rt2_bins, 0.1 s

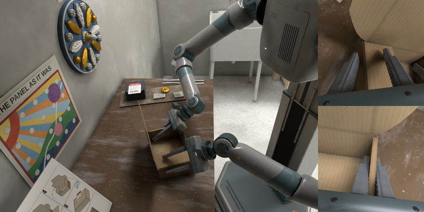R 621 -118 25, 82 -1 -57, -2 -100 0, 9. L 610 101 84, 73 -38 -57, -2 -84 55, 52. Base. Camera 709 668 820, -13 -78 -61, -97 24 -10

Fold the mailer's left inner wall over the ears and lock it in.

0 128 128 128 128 128 128 239 128 128 128 128 128 128 151 128 128 128
